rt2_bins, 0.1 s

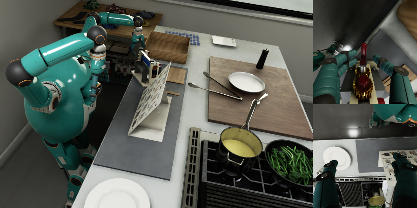R 278 -265 405, 0 0 -100, 0 100 0, 126, tips 0 -75 146, 12 74 147, -12 74 147. L 270 613 126, 4 3 -100, 81 59 5, 37, tips 0 28 146, 12 -27 147, -12 -27 146. Base. Camera 591 -1150 1078, -6 78 -62, 98 16 10

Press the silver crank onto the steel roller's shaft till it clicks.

0 128 128 128 128 128 128 0 128 128 128 128 128 128 128 128 128 125 123 140 128 128 128 116 128 128 128 128 127 128 128 128 128 128 128 128
